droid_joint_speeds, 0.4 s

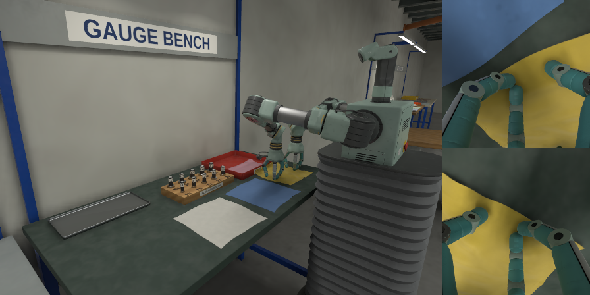R joints 93 37 -110 116 -121 86 56, 432 -163 876, -1 -1 -100, -100 4 1, 29, tips 0 -47 147, 9 5 147, -9 5 147. L joints 101 15 -120 106 -106 71 66, 441 40 876, -1 0 -100, 100 -4 -1, 29, tips 0 47 146, 9 -5 147, -9 -5 147. Torso joints 373. Base. Camera -192 1156 1372, 64 -72 -26, -75 -67 0

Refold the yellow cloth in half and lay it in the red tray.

[0.00, 0.00, 0.00, -0.01, 0.00, 0.00, -0.01, 0.80, 0.000, 0.000, 0.000, 0.000, 0.000, 0.000, 0.000, 0.000, 0.000, 0.00, 0.00, 0.00, -0.01, 0.00, 0.00, -0.01, 0.84, 0.000, -0.034, 0.002, 0.000, 0.000, 0.000, 0.000, 0.000, 0.000, 0.000, 0.000, 0.000, 0.000]
